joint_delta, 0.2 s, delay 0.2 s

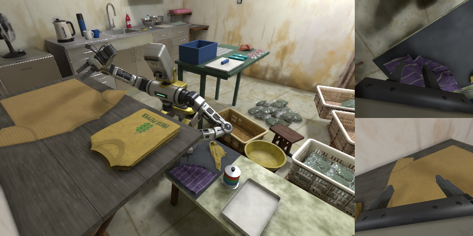R joints 130 33 -77 86 60 -106 -120, 515 -226 640, 81 -35 -46, -39 -92 1, 110. L joints -4 62 -12 130 58 -95 76, 291 311 66, 0 0 -100, -58 81 -1, 46. Torso joints 6. Base. Camera 1018 773 1003, -68 -47 -56, -56 83 -2

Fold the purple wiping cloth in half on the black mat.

L418478598510491478766504 B500500500
